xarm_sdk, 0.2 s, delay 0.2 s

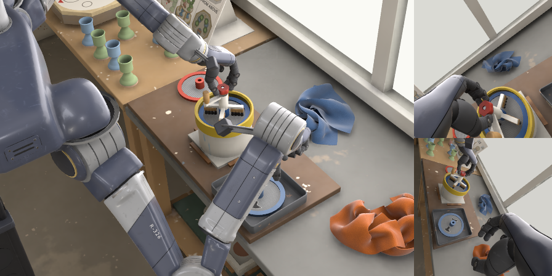R 423 -291 300, 0 0 -100, 71 70 0, 39, tips 15 20 124, 24 74 125, 7 74 125, -10 40 66, -21 39 60. L 524 69 204, 0 0 -100, -100 -7 0, 22, tips 16 -28 124, 24 -66 125, 6 -65 124, -10 -42 56, -22 -41 51. Base. Camera -133 -1003 1253, 35 63 -70, 84 -54 -6
right.set_servo_cartesian([423.1, -291.2, 299.5, 179.7, 0.0, 134.7])
right.set_gripper_position(349)
right.move_thumb(14.9, 19.6, 124.1)
right.move_index(23.7, 74.0, 125.0)
right.move_middle(6.6, 74.2, 125.4)
right.move_ring(-9.7, 40.0, 66.3)
right.move_little(-21.1, 39.4, 59.6)
left.set_servo_cartesian([524.2, 68.8, 203.8, -179.8, 0.0, -85.7])
left.set_gripper_position(197)
left.move_thumb(15.5, -28.0, 123.9)
left.move_index(23.9, -65.6, 125.3)
left.move_middle(6.5, -64.8, 124.4)
left.move_ring(-10.3, -42.0, 56.4)
left.move_little(-21.5, -40.8, 51.3)
base.move(0.0, 0.0, 0.0)

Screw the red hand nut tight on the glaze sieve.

right.set_servo_cartesian([423.2, -291.0, 299.8, 179.7, 0.0, 134.7])
right.move_thumb(15.0, 20.1, 124.1)
right.move_index(23.6, 73.4, 125.3)
right.move_middle(6.5, 73.7, 125.4)
right.move_ring(-9.7, 40.8, 66.1)
right.move_little(-20.8, 39.4, 59.7)
left.set_servo_cartesian([522.9, 68.4, 204.1, -180.1, -0.3, -123.0])
left.set_gripper_position(64)
left.move_thumb(18.5, -54.3, 114.4)
left.move_index(22.2, -50.5, 120.4)
left.move_middle(6.0, -53.3, 119.6)
left.move_ring(-10.5, -42.2, 56.2)
left.move_little(-21.1, -40.9, 51.2)
